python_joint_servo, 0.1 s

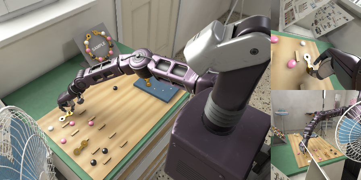R joints 83 7 -117 47 107 -28 -4, 645 28 34, 0 0 -100, 75 66 0, 9, tips 13 24 105, 13 55 106, 6 36 62, -8 34 56, -18 33 50. Torso joints 585. Base. Camera 12 304 793, 45 -53 -71, -77 -64 0
arm.servo_j([1.444, 0.120, -2.045, 0.826, 1.868, -0.482, -0.073])
arm.gripper.move(0.009)
arm.move_thumb(0.013, 0.024, 0.105)
arm.move_index(0.013, 0.055, 0.106)
arm.move_middle(0.006, 0.036, 0.062)
arm.move_ring(-0.008, 0.034, 0.056)
arm.move_little(-0.018, 0.033, 0.050)
torso.move(0.585)
base.move(0.000, 0.000, 0.000)

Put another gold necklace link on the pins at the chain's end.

arm.servo_j([1.438, 0.120, -2.045, 0.823, 1.866, -0.479, -0.075])
arm.move_thumb(0.013, 0.023, 0.104)
arm.move_index(0.012, 0.055, 0.106)
arm.move_middle(0.005, 0.036, 0.063)
arm.move_ring(-0.008, 0.033, 0.055)
